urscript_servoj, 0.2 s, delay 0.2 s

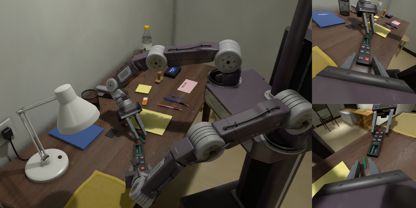R joints 29 91 45 34 88 30, 428 -224 25, -22 77 -60, 96 27 -1, 30. L joints -2 92 47 59 73 42, 485 -40 24, -20 -81 -55, -97 24 0, 58. Torso joints 672. Camera 679 677 918, -27 -75 -61, -94 33 1
servoj([0.5108, 1.5839, 0.7902, 0.6017, 1.5290, 0.5207]) # right
rq_move(185) # right
servoj([-0.0313, 1.6019, 0.8218, 1.0315, 1.2658, 0.7401]) # left
rq_move(120) # left
set_torso([0.672])

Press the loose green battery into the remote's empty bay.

servoj([0.5081, 1.6019, 0.7744, 0.6039, 1.5251, 0.5212]) # right
servoj([-0.0404, 1.6209, 0.8069, 1.0401, 1.2568, 0.7394]) # left
